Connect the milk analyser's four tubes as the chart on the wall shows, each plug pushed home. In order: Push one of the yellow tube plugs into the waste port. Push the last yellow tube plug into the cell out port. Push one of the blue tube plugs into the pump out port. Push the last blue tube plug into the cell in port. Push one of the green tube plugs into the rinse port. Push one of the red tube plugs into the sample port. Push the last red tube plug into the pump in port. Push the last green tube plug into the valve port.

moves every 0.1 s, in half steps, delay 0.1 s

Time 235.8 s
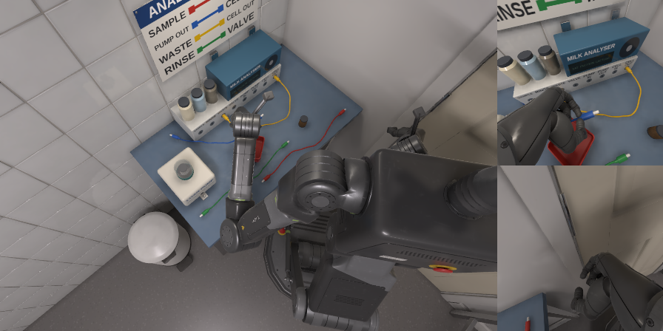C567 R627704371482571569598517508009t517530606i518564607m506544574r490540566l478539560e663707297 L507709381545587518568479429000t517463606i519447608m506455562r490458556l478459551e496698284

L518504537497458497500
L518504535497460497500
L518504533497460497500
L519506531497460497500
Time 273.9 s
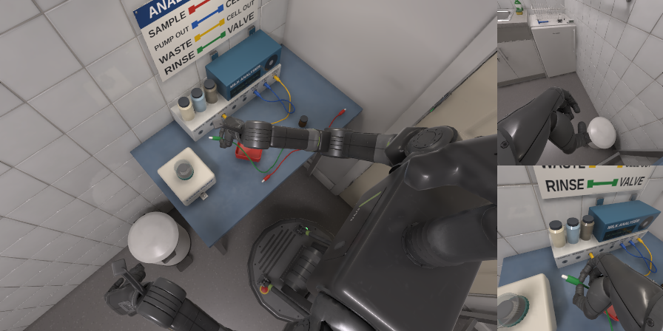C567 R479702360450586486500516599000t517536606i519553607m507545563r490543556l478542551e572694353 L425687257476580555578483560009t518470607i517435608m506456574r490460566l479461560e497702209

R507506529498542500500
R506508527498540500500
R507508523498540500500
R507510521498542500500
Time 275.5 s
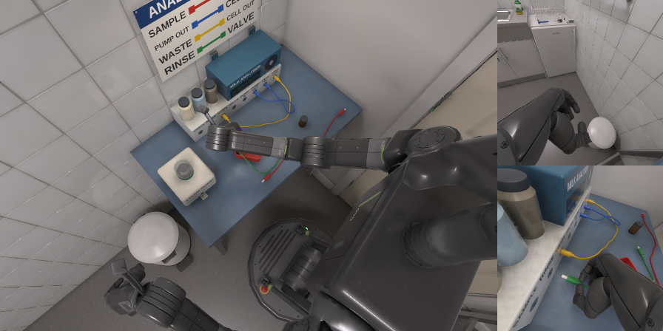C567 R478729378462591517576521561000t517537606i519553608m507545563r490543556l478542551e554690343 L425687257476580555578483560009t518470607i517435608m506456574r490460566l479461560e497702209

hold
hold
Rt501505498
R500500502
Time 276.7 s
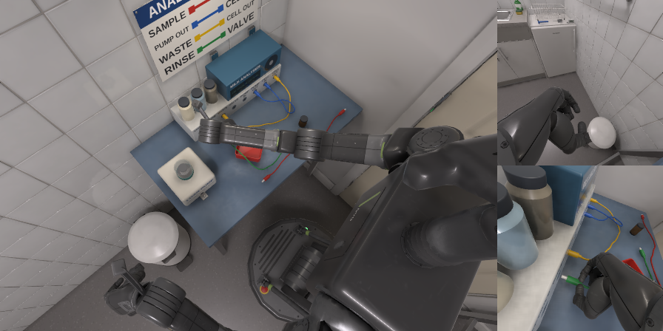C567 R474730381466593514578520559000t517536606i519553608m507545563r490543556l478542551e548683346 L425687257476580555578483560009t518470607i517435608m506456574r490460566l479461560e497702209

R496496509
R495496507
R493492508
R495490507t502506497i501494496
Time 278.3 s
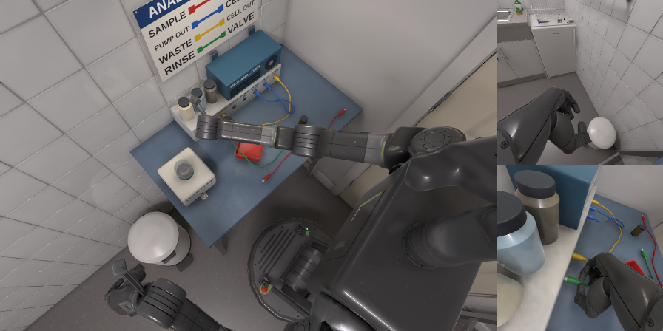C567 R473729383466593514579520558000t515539605i519554608m507545563r490543556l478542551e546680348 L425687257476580555578483560009t518470607i517435608m506456574r490460566l479461560e497702209

R483490514505500505500m500500499e490482510
R481490517505500505500t506519488e492482512
R480490519505498505500
R478490521505498505500
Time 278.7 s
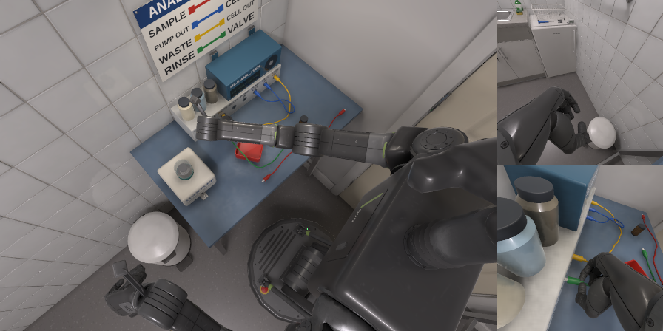C567 R473729384465592517579520557000t514540604i519554608m507545563r490543556l478542551e546679349 L426686256475580555578483560009t518470607i517435608m506456574r490460566l479461560e497702209

R478490521
R497502505500500500500
hold
hold
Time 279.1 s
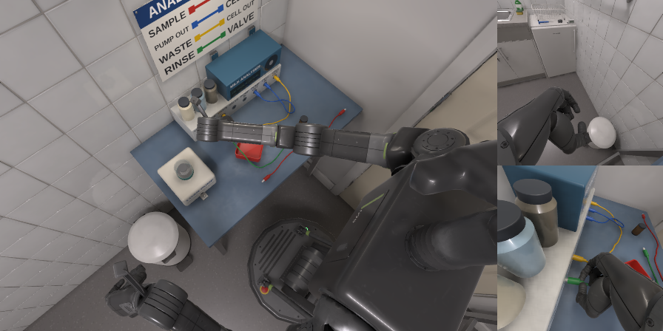C567 R473729384464591518579520557000t514541604i519555608m507545562r490543556l478542551e546679349 L426686256476580555578483560009t518470607i517435608m506456574r490460566l479461560e496702209

hold
hold
hold
R497496503
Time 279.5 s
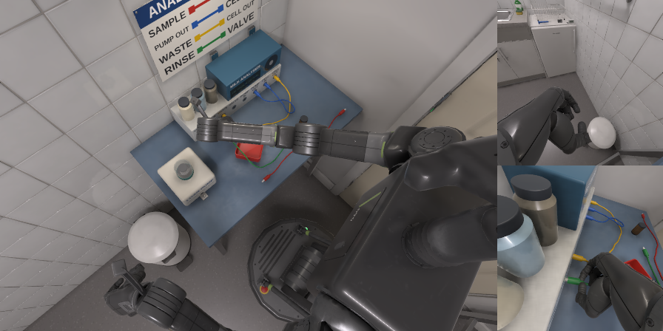C567 R473730384465592518580520557000t514541604i519554608m507545562r490543556l478542551e546680349 L425687257476580555578483560009t518470607i517435608m506456574r490460566l479461560e496702209

hold
hold
R492494502500496502500
R484490503501496506500
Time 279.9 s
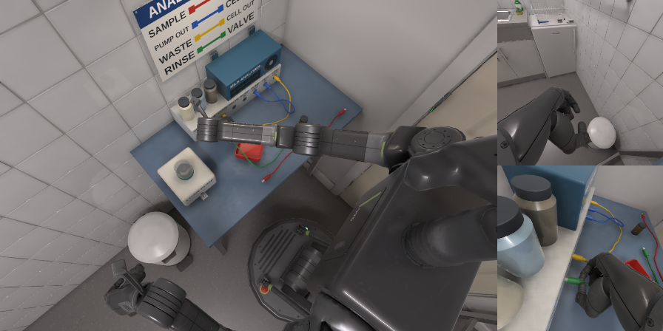C567 R473729384464592518580520557000t515541604i519554608m507545562r490543556l478542551e547680349 L425687257476580555578483560009t518470607i517435608m506456574r490460566l479461560e496702209

R481488506
R478486511
R474486514
R471488517502496502500
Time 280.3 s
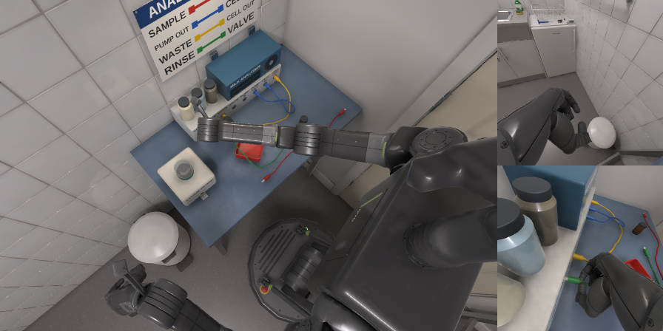C567 R472729384463591518579521557000t514541603i519555609m507545562r490543556l478542551e546680349 L426686256476580555578483560009t518470607i517435608m506456574r490460566l479461560e496702209

hold
hold
R497504505500500500500
hold
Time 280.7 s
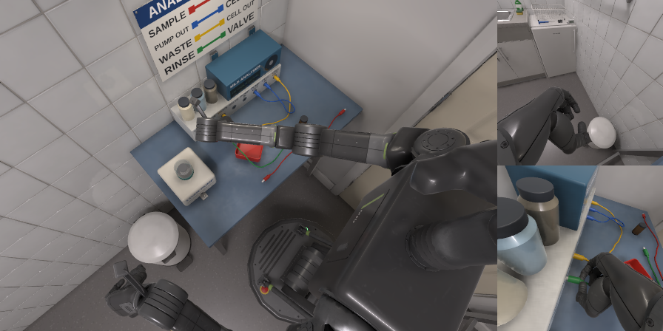C567 R472729384464592518579520557000t514542603i518556609m507545562r490543556l478542551e545679348 L426686256475580555578483560009t518470607i517435608m506456574r490460566l479461560e496702209

R495502505
hold
Rt504513493i505479483
R500492510t504510498i505481483
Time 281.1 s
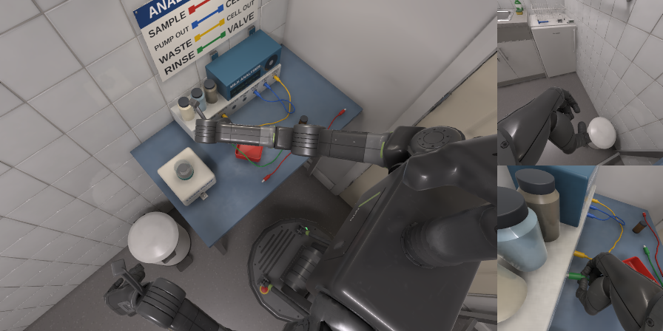C567 R471730383464592517579520557000t517549597i519550608m507545562r490543556l478542551e545680348 L425687257476580555578483560009t518470607i517435608m506456574r490460566l479461560e496702209

hold
hold
R496492509500500500500i505480482
R493492508t503511497e492484508
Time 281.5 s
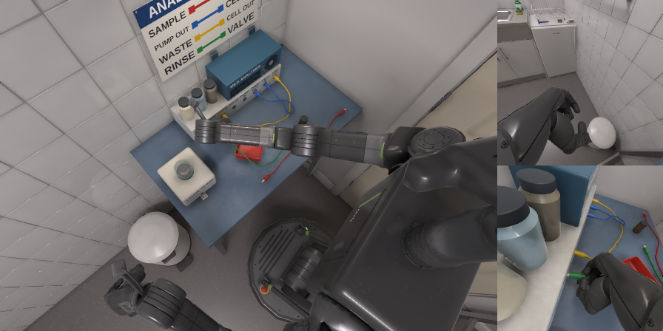C567 R471730383464592517579520557000t517549598i519550609m507545563r490543556l478542551e545680348 L425687257476580555578483560009t518470607i517435608m506456574r490460566l479461560e496702209

R490492508e492480510
R490492510i505480481e490482508
hold
hold
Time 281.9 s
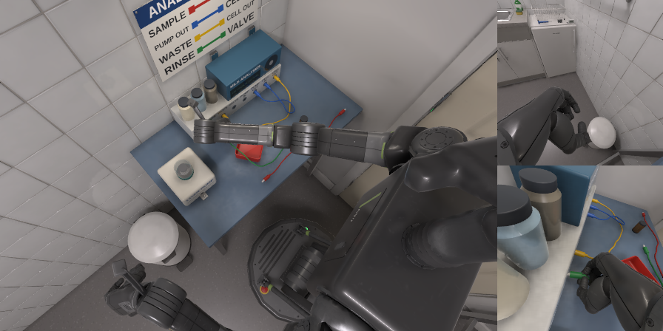C567 R471730383465592517580520557000t517550597i519550609m507545563r490543556l478542551e544677349 L425686257476580555578483560009t518470607i517435608m506456574r490460566l479461560e496702209

hold
R490494508
R489496507t504509498
R487496505e491484504
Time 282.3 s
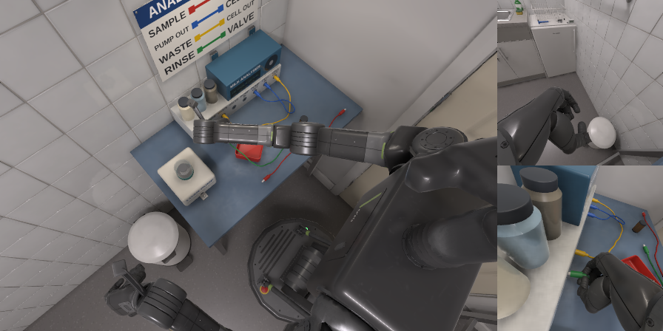C567 R470731382465592517580520557000t517552596i519549609m507545563r490543556l478542551e544677349 L425687257476580555578483560009t518470607i517435608m506456574r490460566l479461560e496702209

R489496507e492484508
R492494508i505481482e493486506
hold
hold
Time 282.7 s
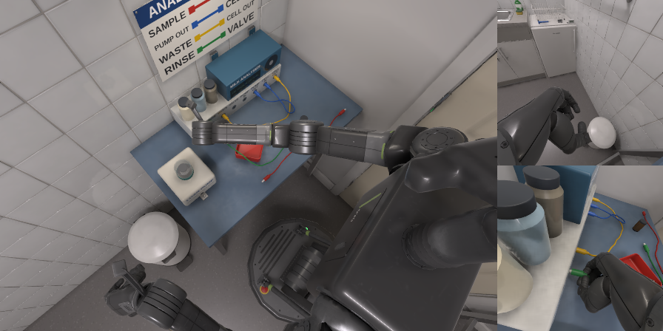C567 R469731382464592518580520557000t517553596i520548608m507545563r490543556l478542551e543676349 L425686256476580555578483560009t518470607i517435608m506456574r490460566l479461560e496702209

hold
R489492513
R483488516
R480486521e480470504
R477484524t504507500e479466507
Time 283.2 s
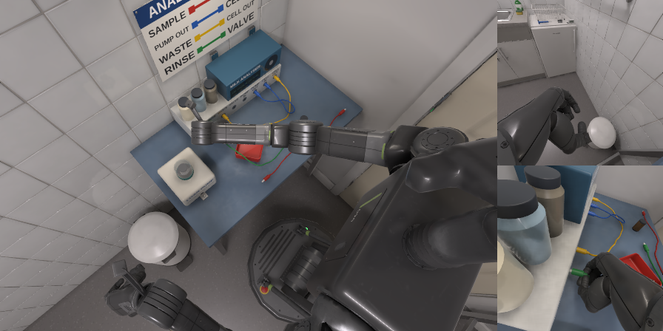C567 R469731382465592517580520556000t516553595i520547608m507545563r490543556l478542551e542675349 L425686256476580555578483560009t518470607i517435608m506456574r490460566l479461560e496702209

hold
hold
Rt505506501
hold
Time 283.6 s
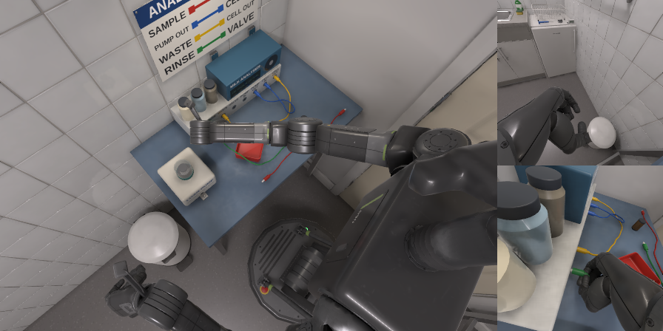C567 R468731381465592517581520556000t516554595i520547608m507546563r490543556l478542551e540672349 L426686256475580555578483560009t518470607i517435608m506456574r490460566l479461560e496702209

hold
R483488526
R483492526
R483496526e489478507
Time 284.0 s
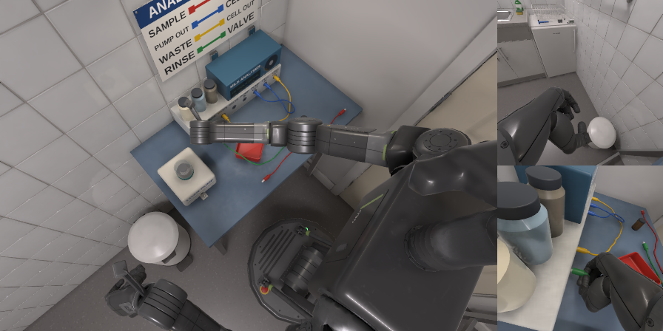C567 R468731381465592518581520555000t516554595i520547607m507546563r490543556l478542551e540672349 L426686256475580555578483560009t518470607i517435608m506456574r490460566l479461560e496702209

R481496527e489476507
R486492521
hold
hold
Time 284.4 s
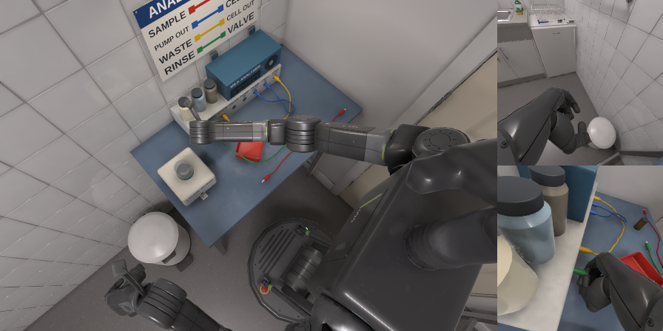C567 R467732382464592518581520556000t516554594i520547607m507546563r490543556l478542551e540671350 L425686256476580555578483560009t518470607i517435608m506456574r490460566l479461560e496702209

hold
hold
R491490516
R496494509
R499496504
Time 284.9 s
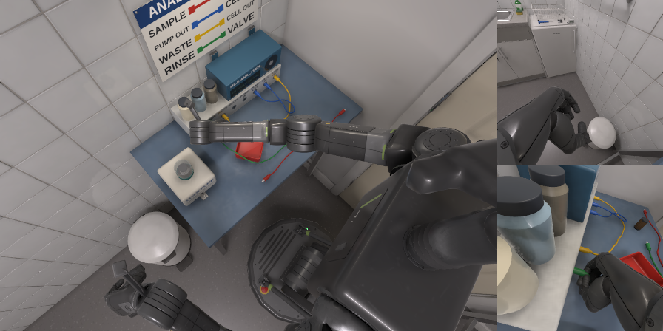C567 R467732382464592518580521556000t516554594i520547607m507546563r490543556l478542551e540671350 L425686256475580555578483560009t518470607i517435608m506456574r490460566l479461560e496702209

R500496502
R500496502i504484484
R500496502
hold
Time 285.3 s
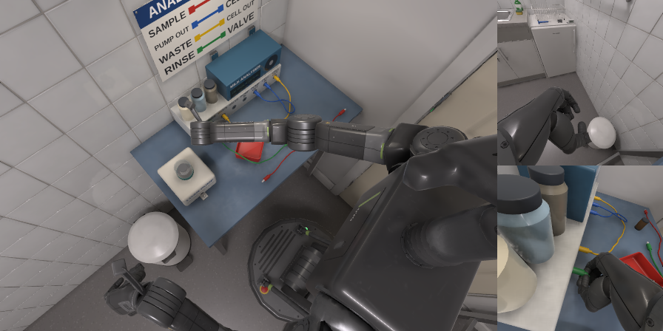C567 R468732382464592518580520557000t517554594i520546607m507546563r490543556l478542551e541673351 L425687257476580555578483560009t518470607i517435608m506456574r490460566l479461560e496702209

hold
Rt503503504i504487487m500499501r500500501
R503496503t501491509i500500495m500500503r500499504l501499503
Rt500479511i498516500m500497507r500498508l501497505
R505498503t500473512i498521501m500498510r500499506l500498504
R507498505t500471512i498519500m500499510
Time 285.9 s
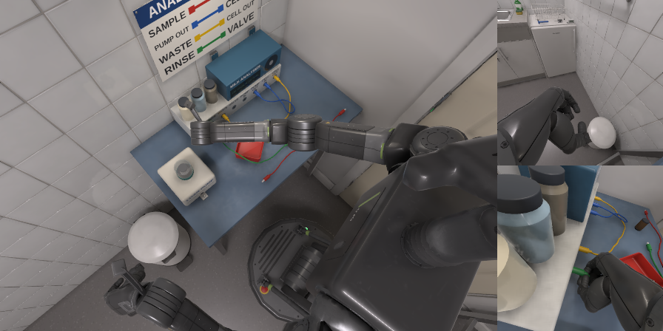C567 R468732382464592517579520557000t517552595i519550607m507545565r490541560l479540554e541673351 L425687257476580555578483560009t518470607i517435608m506456574r490460566l479461560e496702209

R509502504t500485505m499501508r500500502l500500502
R510502506m499502506r500500502
R510504506i499500500m499502505r500500502
R512504508t500501500i500499500r500500502l500500502
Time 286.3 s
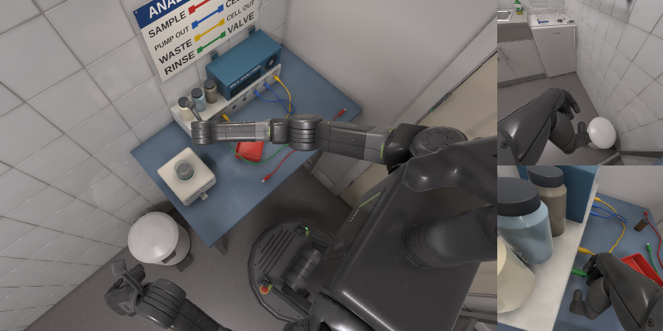C567 R468732382464592517579520557016t517526607i517569607m506542574r490541564l478539557e542673352 L425687257476580555578483560009t518470607i517435608m506456574r490460566l479461560e496702209

R512502508
R512502508m500502503r500499501
R512502506l501500501
R510502506
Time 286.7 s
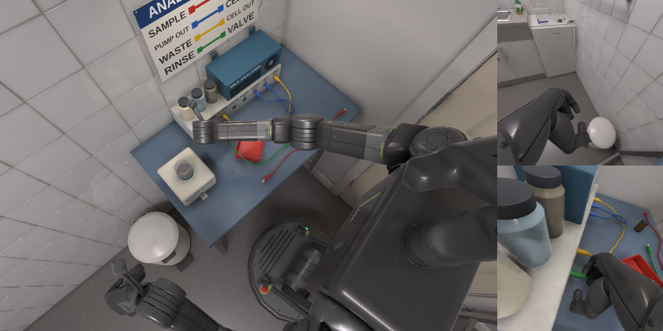C567 R469732383464592517579520557015t517526607i517568607m506543575r490541566l478539559e543674353 L425687257476580555578483560009t518470607i517435608m506456574r490460566l479461560e496702209

R510502506m500502502
R510502506
R510500506
Rm500502502
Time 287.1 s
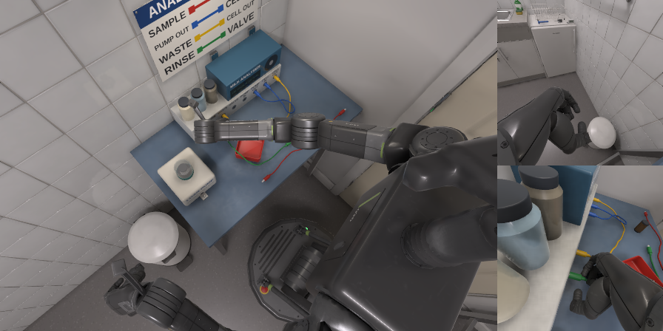C567 R470732384464592517579520557014t517527607i517568607m506544575r490540566l479539560e545674353 L425687257476580555578483560009t518470607i517435608m506456574r490460566l479461560e496702209

hold
Rm500501501
hold
Ri499500501
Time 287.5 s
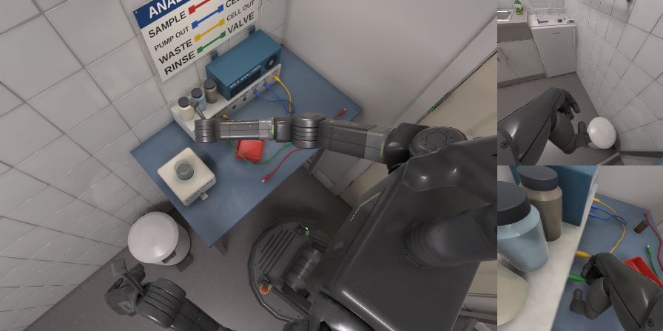C567 R471732384464592517579520557015t517527607i517568607m506544575r490540566l479539560e545675354 L425687257476580555578483560009t518470607i517435608m506456574r490460566l479461560e496702209

R505498503
R502494502m500500501
R500486500
R500480498
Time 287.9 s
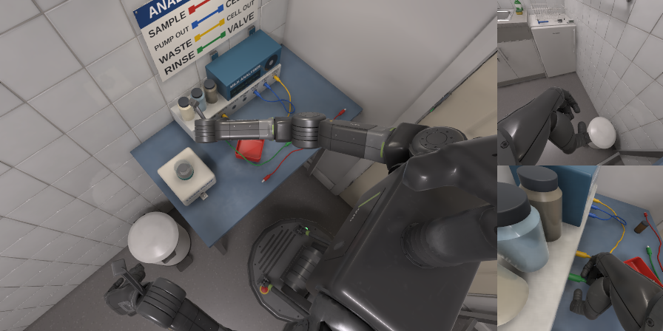C567 R471731384464592517579520557015t517527607i517568608m506544575r490540566l479539560e545674354 L425687257476580555578483560009t518470607i517435608m506456574r490460566l479461560e496702209

R501472496i500500499
R505466495m500500499
R507460494
R508460492
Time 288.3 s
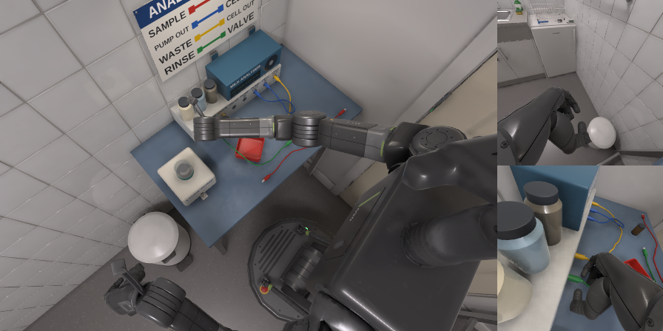C567 R471727383464592517579520557015t517527607i517568608m506544575r490540566l479539560e545674355 L425687257476580555578483560009t518470607i517435608m506456574r490460566l479461560e496702209

R510462492
R510470492
R507480496
hold
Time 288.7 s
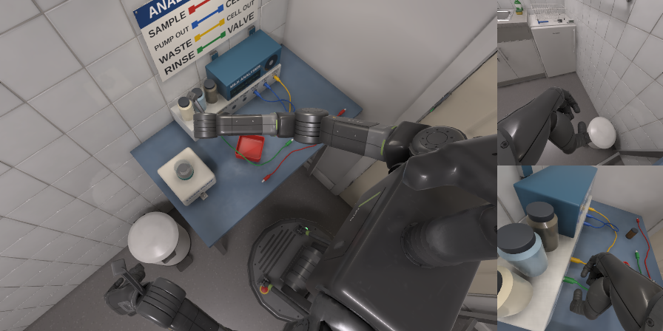C567 R472720382464592517579520557015t517527607i517568608m506544575r490540566l479539560e547674357 L425687257476580555578483560009t518470607i517435608m506456574r490460566l479461560e496702209

hold
hold
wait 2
R504498499e503496505
R506498499
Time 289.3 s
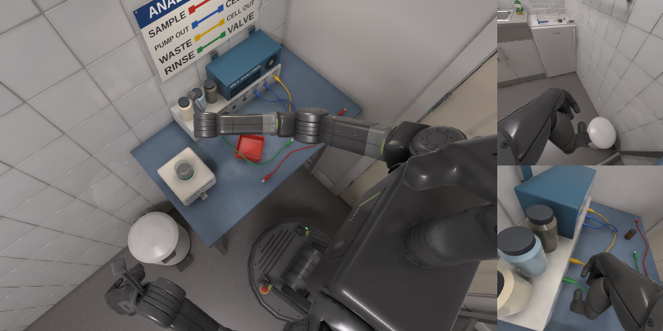C567 R472719381464592517579520557015t517527607i517568608m506544575r490540566l479539560e547673357 L425687257476580555578483560009t518470607i517435608m506456574r490460566l479461560e496702209

hold
hold
hold
R514498491502492500500t500503500i500497500
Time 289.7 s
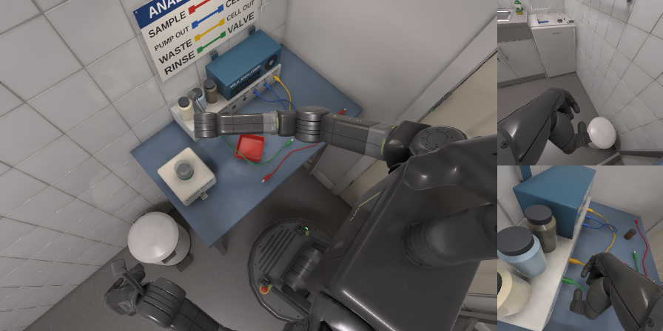C567 R473719381464592517579520557015t517527607i517568608m506544575r490540566l479539560e547673358 L425687257476580555578483560009t518470607i517435608m506456574r490460566l479461560e496702209

R525498484502482500500t500503499i500498499
R540498477504470499500t501510496i502491496m500499497r500500498l500500498
R549498471505464497500t500500499i500499500m500499500r500500499l500499500
R554498465507460496500t501507497i501492497m500500498r500500498l500500499
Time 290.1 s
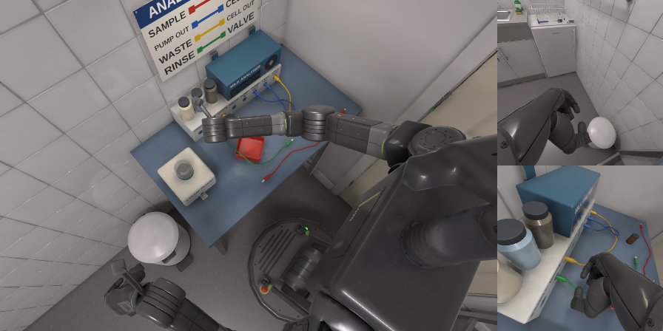C567 R477719378463592514571518568006t518533605i518562605m506543573r490540565l479539559e553676361 L425687257476580555578483560009t518470607i517435608m506456574r490460566l479461560e496702209

R552498466506458499500t500496502i499502502m500500501r500500501l500500501
R552498466506458499500t500502500i500496499r500501500l500501500e567508536
R552498468506458499500t499496502i499504502r500500501l500500501
R550498466506460499500
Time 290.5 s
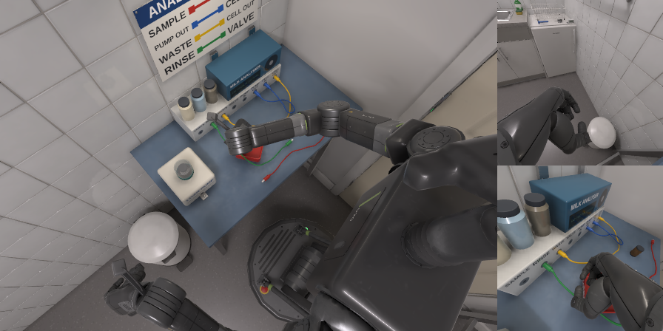C567 R487719371461592508549514586005t518533605i518561606m506543573r490540565l478539559e566680367 L425687257476580555578483560009t518470607i517435608m506456574r490460566l479461560e496702209

R552502466506460499500t500497501
R550500466506458501500i500501501
R552500468506458501500
R550500468506458501500e562486529
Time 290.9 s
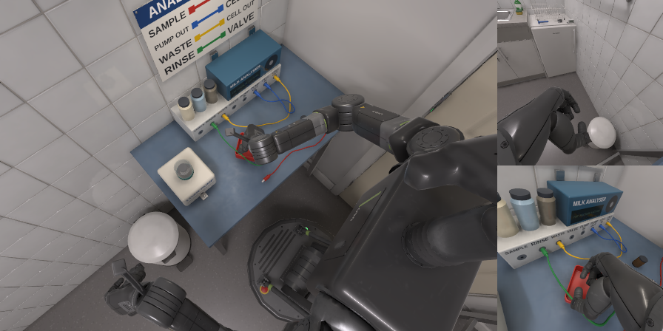C567 R497719364460592501523509597009t517530606i518564608m506543574r490540566l478539560e578681373 L425687257476580555578483560009t518470607i517435608m506456574r490460566l479461560e497702209

R550502466506460501500e559484528
R550504466507460503500e561482525
R550504466507458503500
R550504466507458503500
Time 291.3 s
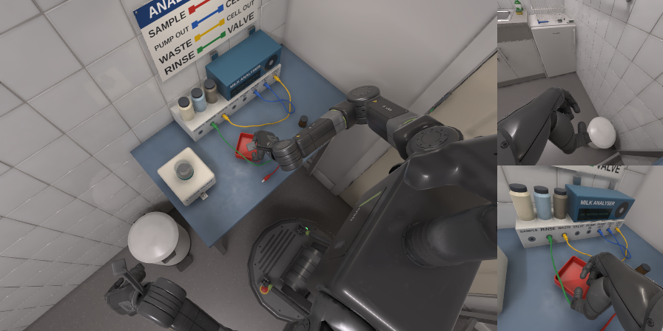C567 R507720357460591494496505600009t518530606i518564608m506543574r490540566l478539560e590678378 L425687257476580555578483560009t518470607i517435608m506456574r490460566l479461560e497702209

R550504466505460503500
R550508466505460503500
R550510466505458503500
R550514466505458503500
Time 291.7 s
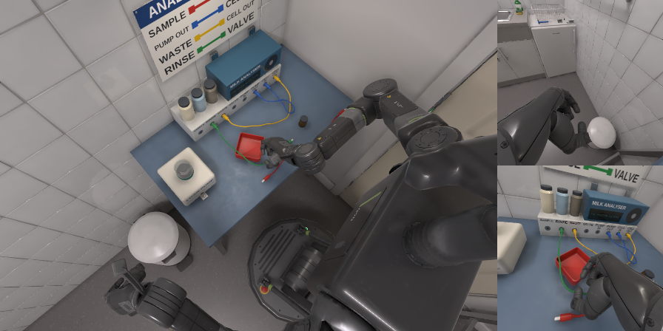C567 R516721350461591487469500595009t518530606i518564608m506543574r490540566l478539560e603674381 L425687257476580555578483560009t518470607i517435608m506456574r490460566l479461560e496702209

R546516469505460503500e557468510
R538522475504468501500
R525524482504478499500
R514518491
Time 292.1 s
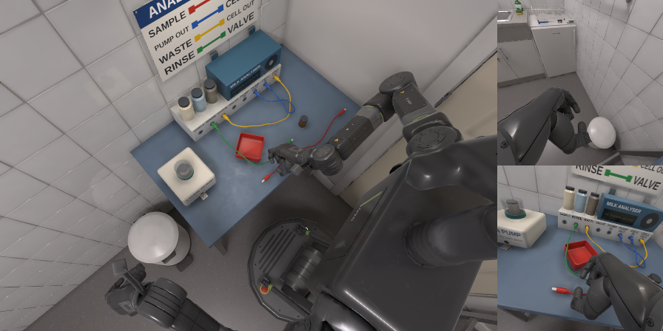C567 R525724344463591481447497585009t518530606i518564608m506543574r490540566l478539560e614669383 L425686257476580555578483560009t518470607i517435608m506456574r490460566l479461560e496702209

R503508497500496500500
hold
hold
hold
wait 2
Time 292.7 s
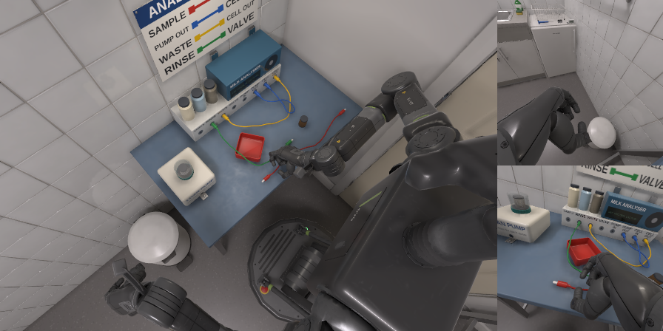C567 R526726343464591480444496583009t518530606i518564608m506543574r490540566l478539560e616669382 L425686257476580555578483560009t518470607i517435608m506456574r490460566l479461560e496702209

R498500500
R496500501
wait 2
R500498500
hold
R496506499
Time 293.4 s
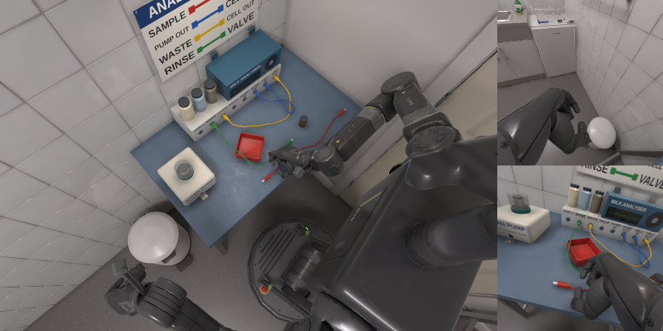C567 R525726343464591480444497583009t518530606i518564608m506543574r490540566l478539560e616669382 L425686257476580555578483560009t518470607i517435608m506456574r490460566l479461560e496702209

R487518495502498500500
R479534490502498498500
R477548489502498498500
R481548490502498498500
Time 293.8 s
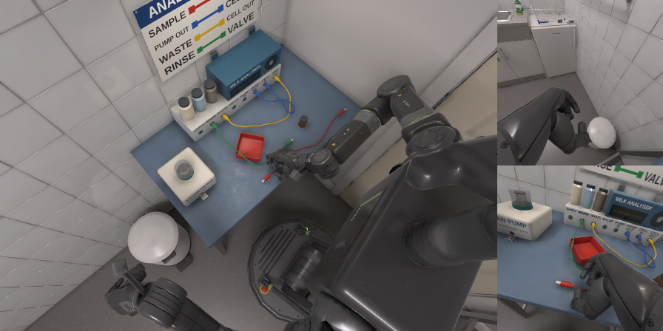C567 R523731342465592480443496582009t518530606i518564608m506543574r490540566l478539560e614671381 L425686257476580555578483560009t518470607i517435608m506456574r490460566l479461560e496702209

R488536494e482516492
R496520499
R498508500
hold
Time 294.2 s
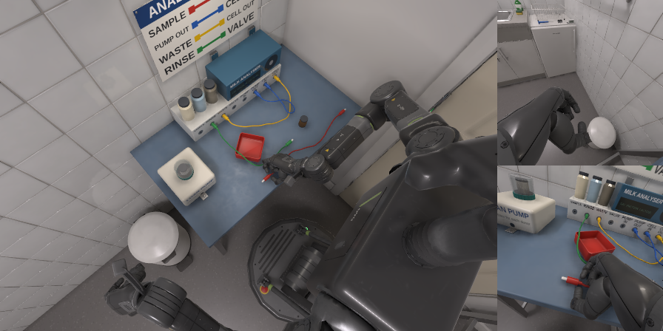C567 R521737341466592480443496582009t518530606i518564608m506543574r490540566l478539560e610675379 L425686257476580555578483560009t518470607i517435608m506456574r490460566l479461560e496702209

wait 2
Rt499504501i500495500
hold
Ri501495500
Rt500502501i501495500
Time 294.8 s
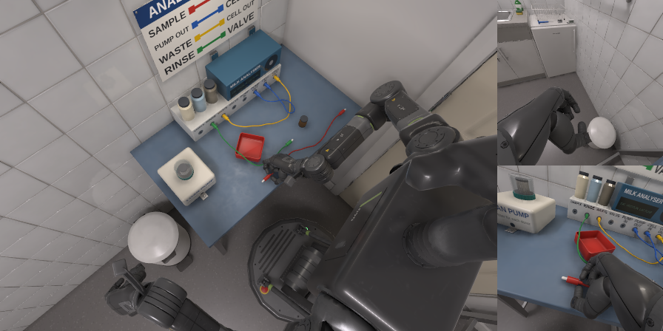C567 R521737341466592480443496582005t518532606i518561608m506543574r490540566l478539560e610675379 L425686257476580555578483560009t518470607i517435608m506456574r490460566l479461560e497702209

Rt500502501i501495500
R498500502i500495500
R495490505498504500500
R487476507498508500500t499501499i500497498l501500499
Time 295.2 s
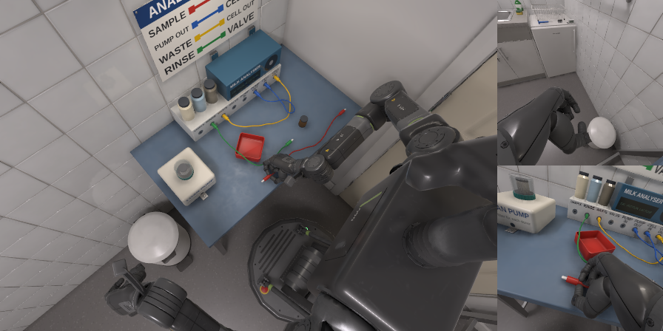C567 R521737341466592480443496582000t518535606i519556609m506543574r490540566l478539560e610675379 L425686257476580555578483560009t518470607i517435608m506456574r490460566l479461560e497702209

R475452510496518501500t500506496i501494496m500500497r500500497l501500497
R463434510496528499500t500505496i501496496
R455432508493534497500t501504498i501495498m500500497r500500497e438514496
R448442507491538498500t501504498m500500497r500500497l501501497e426518490
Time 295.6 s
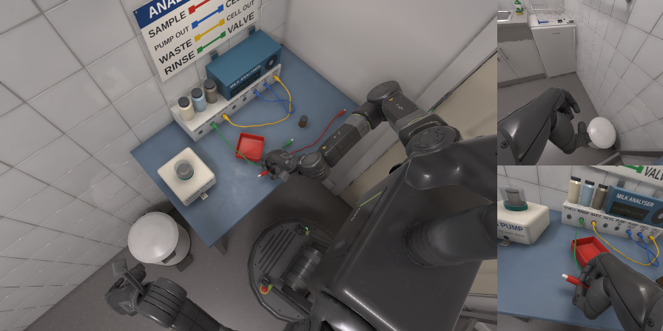C567 R517730343464591482452498588000t518536606i519554607m506543571r490540564l479539557e606676379 L425686257476580555578483560009t518470607i517435608m506456574r490460566l479461560e497702209

R444456504492538500500m500500497e422522481
R441468503492540502500m500500497r500500497e422528472
R443480502492540500500t500505498m500500497r500500497l500500498e423528466
R446488504492540500500m500500497l500500498e426526463
